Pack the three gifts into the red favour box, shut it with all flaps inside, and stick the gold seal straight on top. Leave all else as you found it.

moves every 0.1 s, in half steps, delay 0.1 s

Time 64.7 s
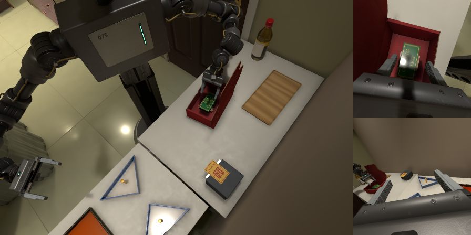C563 R367670277598507481481505402110e293669355 L518730396475587458415501553074e551672484

B491500526
R502498504 L500498504 B486500539
L501498506500500500500 B482499551
R502498504 B478499560
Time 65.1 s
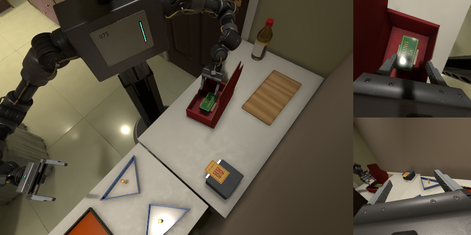C563 R376671277599507488487506401110e297669350 L519730406477587457412500547074e546672496

R503498501 B476499567
L498500501 B474498571
L498500501 B473498577
B473498575
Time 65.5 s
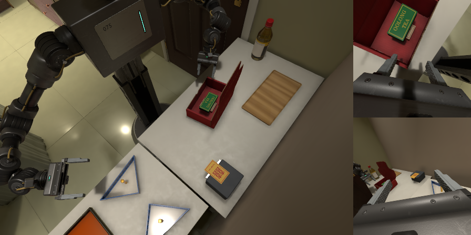C563 R402670280599507508507505400110e310669336 L516730435486587453404500529074e525672528

B474498571
B475498567
B478499561
B482499551
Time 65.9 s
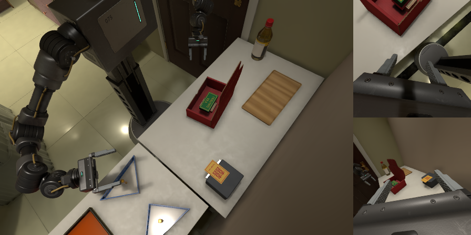C563 R429670290595507529529505404110e327669324 L506730467497587451400500507074e494672559

L501500497 B486499540
R501502497 B489499528
R499502498 L503500496 B494500514
R496502497
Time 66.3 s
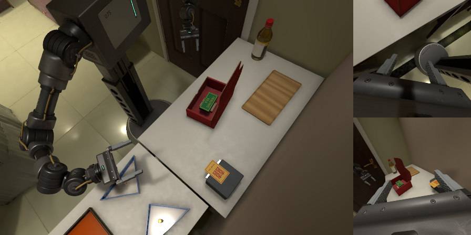C563 R443670298591507541541505409110e338669319 L497729483503587451400500494074e473672573

hold
hold
hold
hold
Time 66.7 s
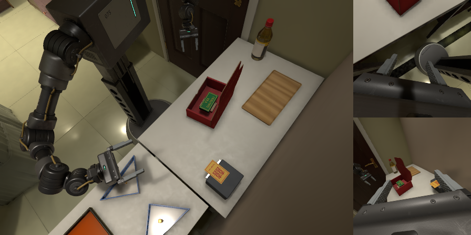C563 R444671298591507542542505409110e338669319 L497729483504587451400500493074e472672574

hold
R533514522489496510500 L530486475502508499500
R567528543479492521460 L561474447504516498460
R590536554472488529460 L584464434506520499460
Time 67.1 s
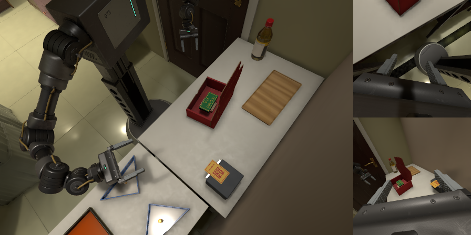C563 R445671300590510543542504410110e339669318 L498729482503587452400501495074e476673572

R593540555472488529460 L584464431506520499460e629490417
R589538557471486527460e582482454 L583462432506520499471e624468421
R584536560469484528460e604488457 L581458433504522498500e615454421
R584534560470484530464e623492461 L584454434504522498500e603448420
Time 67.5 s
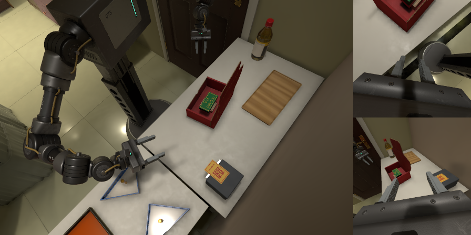C563 R464679312582535546550496414065e352664309 L515722468497589455400501509029e502671555

R588536560470484530500e637490470 L587454432504522498500e596442419
R590538559473482531500e640474473 L587456432504522498500e585438418
R590536559473480531500e646456477 L587456432504522498500e577432415
R586534559474480530500e651444486 L584456431502522499500e568430410
